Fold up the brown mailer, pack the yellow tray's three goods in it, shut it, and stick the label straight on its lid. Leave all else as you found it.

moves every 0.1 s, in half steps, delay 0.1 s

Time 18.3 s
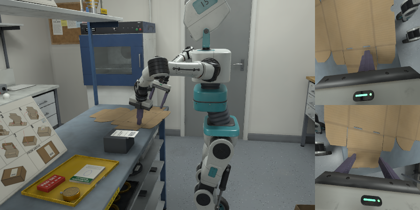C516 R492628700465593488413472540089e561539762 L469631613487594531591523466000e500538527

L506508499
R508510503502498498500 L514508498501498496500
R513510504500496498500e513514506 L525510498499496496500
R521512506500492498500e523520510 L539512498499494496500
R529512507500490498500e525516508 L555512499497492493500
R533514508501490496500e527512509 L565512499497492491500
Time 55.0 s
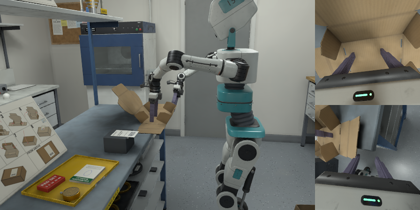C516 R524636706471579446515560579060e608551759 L490632637493600501519500598100e521535572

R480436472492500501500
R473438469494500499500
R462440463e469478493
R454446460498500500500
R450454459
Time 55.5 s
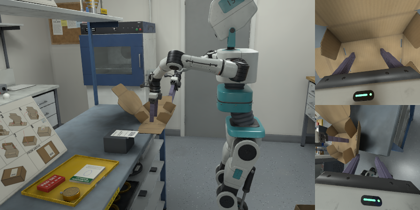C516 R518620697471576442514564576060e607547759 L490632637493600501519500598100e521534572

R452462462
R460476473
R473492493502500500500
R489514529506500499500
R503532557511500498500
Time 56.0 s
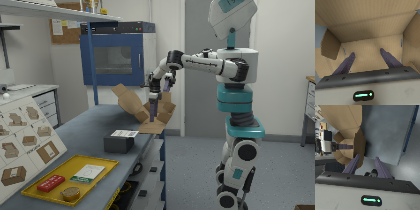C516 R509613691471576442514563576060e596544756 L490632637493600501519500598100e521534573

R510546575517502497500e515500505
R512548575519502497500e513498504 L500516498
R509536558517500497500 L500506498
R506524539511500498500 L502490498
R503512519506500499500 L504458499
